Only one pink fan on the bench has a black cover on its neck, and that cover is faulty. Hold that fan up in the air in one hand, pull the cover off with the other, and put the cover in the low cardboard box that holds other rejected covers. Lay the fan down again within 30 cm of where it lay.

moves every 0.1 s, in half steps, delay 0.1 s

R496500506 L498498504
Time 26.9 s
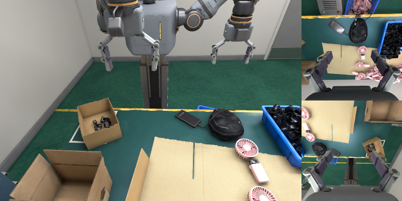C539 R481548350500600500400500508106e458518423 L568572400500600500600500492106e601500473

L498498502
L500500498498494502500
L503504488494484502500
L507508478492474506500
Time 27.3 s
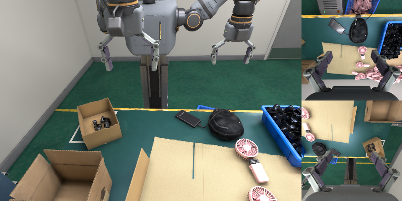C539 R481548350500600500400500508106e458519423 L568573399499600499600501496106e602502473

L510514465491462509500
L511518455487450515500
L517524445485438517500
L520532439485428523500
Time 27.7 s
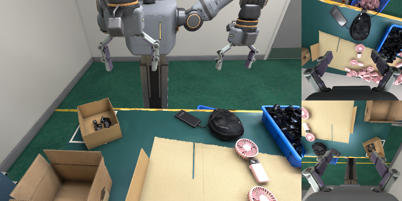C539 R481548350500600500400500508106e458519423 L570576391492599491597509523106e607509470

L524538432488418527500
L528546430488408533500
L532554428490400537500
L536564430494394540500
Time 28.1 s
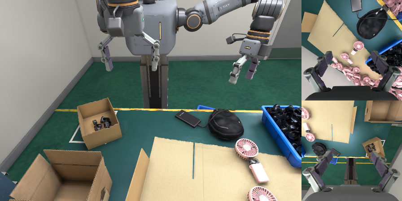C539 R481548349500600500400500508106e458519423 L576586377481595476561531573106e614525467

L538572434499392544500
L538580440501390546500
L539588446503390548500e514618497
Re500496502 L537594456507392550500e506620502
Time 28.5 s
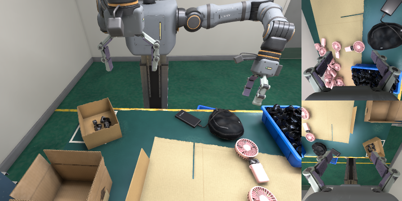C539 R481548349500600500400500508106e458519423 L582598366475590464503537593106e618544466

L536598466509398550500e500614502
L533600476511404547500
L527598484513410545500
L521592491513418541500
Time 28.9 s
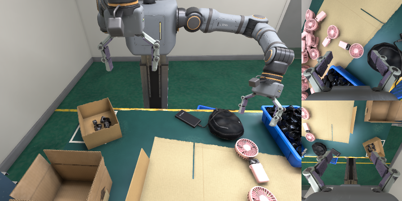C539 R481548349500600500400500508106e458519423 L589618360473585454435519573106e618562467

L516582497512428537500
L512572501510440531500
L508560505508452526500
L504544506507466518500
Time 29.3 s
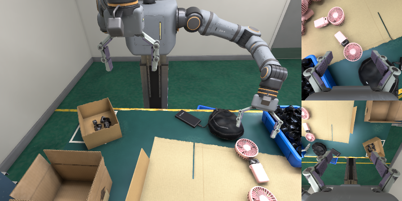C539 R481548349500600500400500508106e458519423 L591630359474583450413501549106e615574469

L502526506505478510500
L500510504
L500500504500496502500
hold
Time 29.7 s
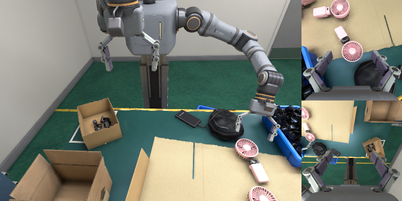C539 R481548349500600500400500508106e458519423 L592634360475583450408496540106e614577469

hold
hold
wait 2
L498494506
L496494506
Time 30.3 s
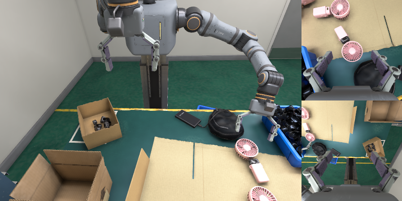C539 R481548349500600500400500508106e458519423 L592634360474582450408496540106e614577469

hold
hold
hold
L498508504500500498500
L498520502502500496500
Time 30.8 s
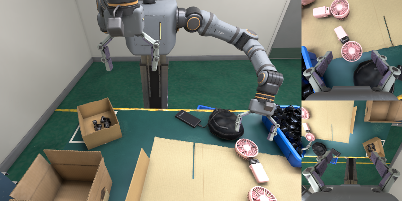C539 R481548349500600500400500508106e458519423 L591634360474582450408496540106e614576469

L496542500504500496500
L492556496504500496500
L490562495504500496500
L492558495502500496500
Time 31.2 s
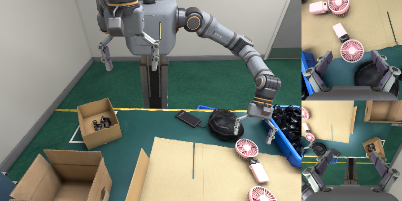C539 R481548350500600500400500508106e458519423 L591642359476584451408497540106e608589468

L492550495
L494542496
L494530496
L496520498
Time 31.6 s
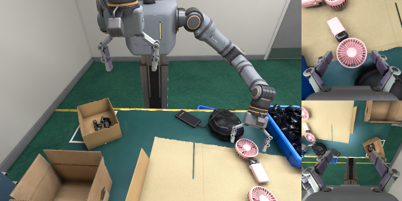C539 R481548349500600500400500508106e458519423 L590651358477585452408498540106e602597467

hold
hold
hold
L500498502500500500468
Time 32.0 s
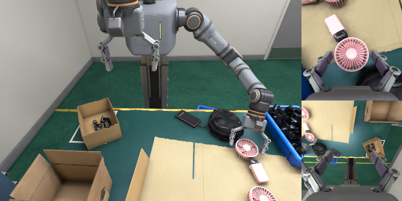C539 R481548349500600500400500508106e458519423 L589653357477585452408498540106e601598466

hold
hold
hold
hold
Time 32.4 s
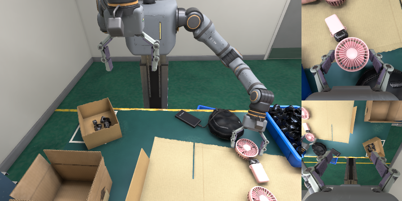C539 R481548349500600500400500508106e458519423 L590653357477585452408498540085e600598466

hold
hold
hold
L498488502
L496476502
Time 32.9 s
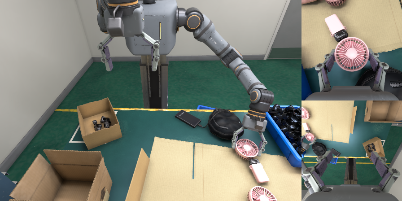C539 R481548349500600500400500508106e458519423 L590653357477585452408498540084e600598466

L492452502
L486432505498504500500
L468414508498512500500
L449406511496518500500
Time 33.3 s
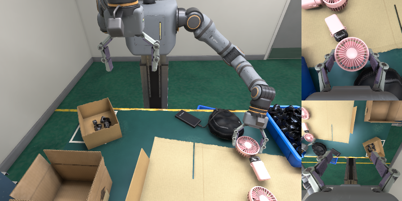C539 R481548349500600500400500508106e458519423 L587643358476585452409498542084e605593467

L425404515494526500500
R496500504498500498460 L409406518492534500500
R500500494497500486460e489518489 L395408518490544503500
R501502480494498472460e476542475 L389410521486550503500
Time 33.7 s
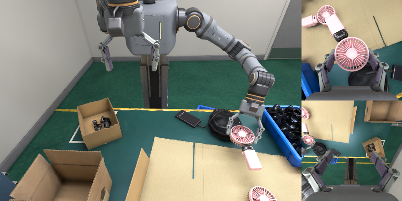C539 R481548349500600500400500508106e457519423 L575629360469583454417500555084e608587466

R499504476494498468500e472554470 L385414523484554503500
R497504484495498476460e481538479 L389422523482552503500
R498500496497498488468e492516493 L423444517486538503500
L461468510
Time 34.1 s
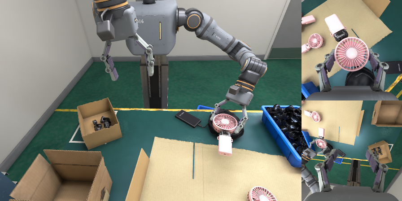C539 R481549345517599497402517507062e454526419 L555614363454578459440506579084e606590462

L490488507
hold
hold
hold
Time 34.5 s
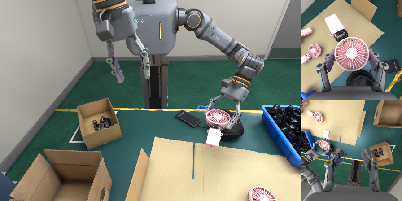C539 R482548345517599497402517506058e454526419 L554613364452578459442506581084e606590462

hold
R495500508
hold
hold
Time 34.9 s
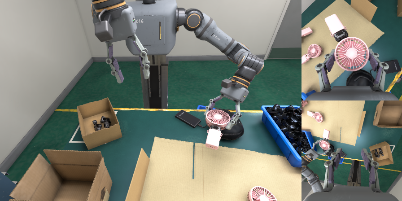C539 R481548345517599497402517506058e454527418 L554613364452578459442506581084e606590462

hold
hold
hold
R494500492494502494500 L486488505494508500500
R488500473487504485500 L472476508488518501500
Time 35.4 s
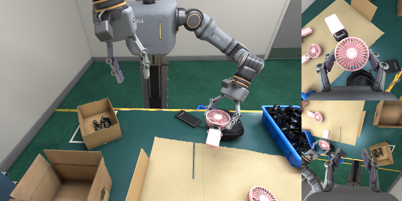C539 R481548344517598496402518506058e453527418 L553613364451577459443507582084e606590462

R479500445476506471500 L447458513478534501500
R467500424469508458500 L423442519472546504500
R457502422467506450500 L407432524466556504500
R450504431469504446500 L399424526464560504500
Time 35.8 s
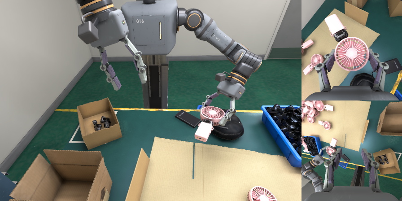C539 R478549334534593483407535506058e446536415 L544606366442572461460517590084e603593459

R445508453470502444500 L398422528462560504500
R442510473471498446500 L398422528462560504500
R440516504471492446500 L400422528462558504500
R444520530471486450500 L399422526464558504500
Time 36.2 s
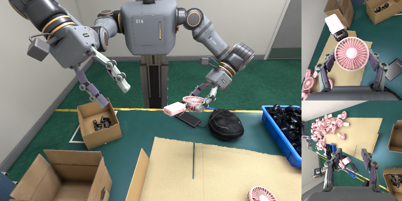C539 R469550326561572468423564498058e434556413 L526593370428563470494538592084e590601450

R452526561473480454500 L401424526466554504500
R463526586475474457500 L407430526468550504500
R479528610478468465500 L427444522476538503500
R490526623480466471500 L449460517482526503500
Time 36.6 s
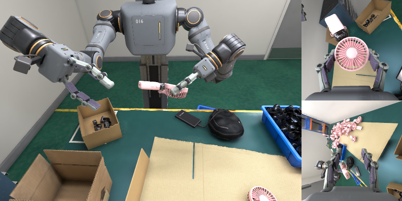C539 R460556338583545467447581475058e422580421 L508579374419556484524557579084e570606437

R502524632483464477500 L475476512490514503500
R510524636485464479500
R514522635487462483500
R514520629489464485500
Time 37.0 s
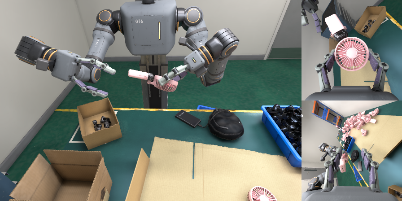C539 R461560361593530481464583458058e414595433 L505576376417554487528560575084e565606435

R512514605491470489500
R509510578494478492500
R505504546498486496500
L500498502
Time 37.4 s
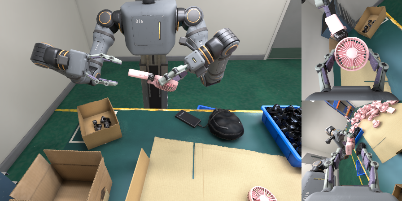C539 R463562375596525492474583450058e411602441 L505576375417554487528560575084e565606435

hold
hold
hold
hold
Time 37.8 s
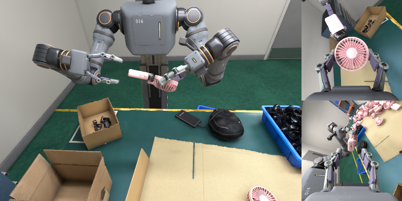C539 R463562376597525494476583450058e411602441 L505577375417554487528560575084e565606435

hold
R500496504 L502500502
R500496506
hold
hold
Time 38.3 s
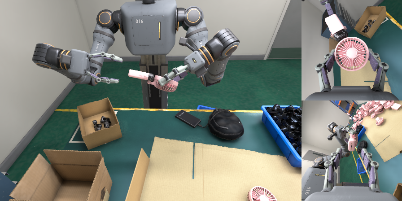C539 R463562377597525494476583450058e410602441 L505577375417554487528560575084e565607435

hold
hold
R510500503
R520502503
R538508504498500500500
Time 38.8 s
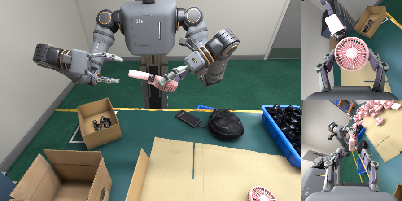C539 R465563377597525494476583450058e412602441 L505577375417555487528560575084e565607435

R552512503
R560514502
R562514502
R554512501
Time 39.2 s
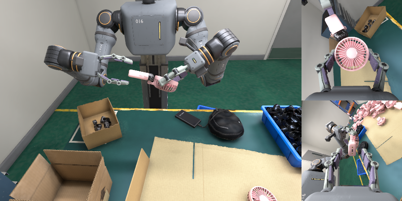C539 R474565377597525494476583449058e422605440 L505577375417555487528560575084e565607435

R544510501
R530506502
R518504503
hold
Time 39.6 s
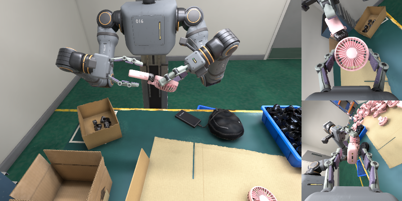C539 R481567376597525494476583449058e430607440 L505577375417554487528560575084e565607435

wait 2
R500498502500500500460
R500498502500500500460
R500498502500500500460
R500498502500500500460
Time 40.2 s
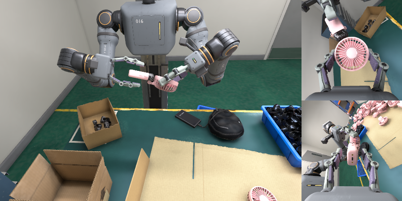C539 R481567376597525494476583449047e430607440 L505577375417554487528560575084e565607435

R500498504500500500467
hold
hold
hold
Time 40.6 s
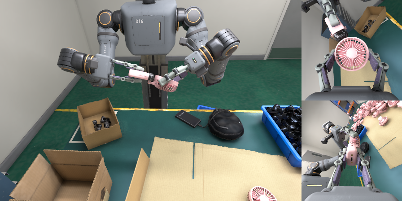C539 R481567376597525494476583450023e430607440 L505577375417554487528560575084e565607435

hold
hold
L500504498500502502500
L498512494498504506500
L495520488497508516500
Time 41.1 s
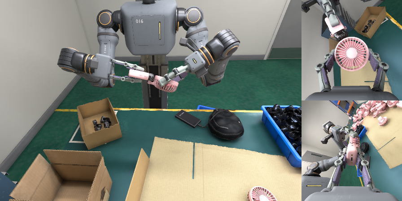C539 R481567376596526493474582450023e430607440 L505577375416553488528561574084e565607435

L495526484495512524500
L493528482494516530500
L491530483490516535500
R500488508 L487528483490516537500
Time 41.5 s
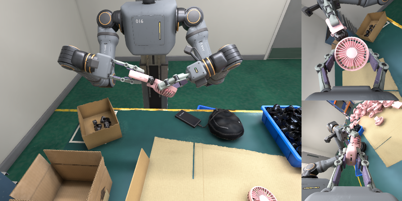C539 R481568376595530491470581450024e431607440 L503581372407538496525567570084e567609439

R500488508501494488500 L485526483490516537500
L483524485490516537500
L481522487490516537500
L479518487490516537500
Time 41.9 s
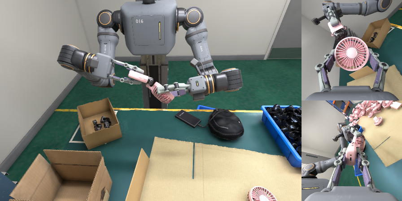C539 R480568375595531491469580449025e431607440 L501585370401513508515577563084e563610440

L477516489490516537500
L475512489492516537500
L473510490492516539500
L471508492492516539500
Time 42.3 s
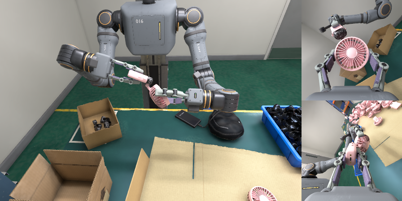C539 R480568375595531491469580450025e430606440 L498587368402494519506581558084e556610437

L471506492492516537500
L474504494492512531500
L478502495493510524500
L482500497497504516500
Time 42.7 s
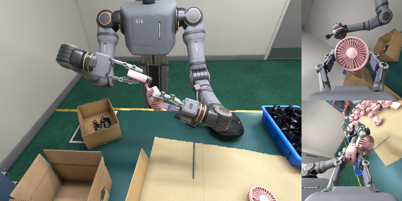C539 R479568376595531491469580449025e430606440 L495588367408476531496584554084e550607431

hold
L490498501
R513492509
hold
L492498500
L500494504502494498500
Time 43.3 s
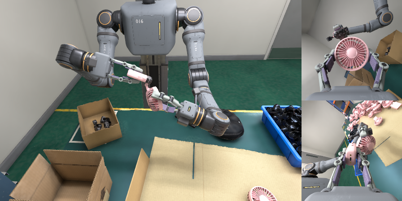C539 R479568376595531491469581449025e429606440 L495588367409474531495584554084e549606431

L508490507502492496500
L517488511502492494500
L519486513502492494522
L515490511502496496500
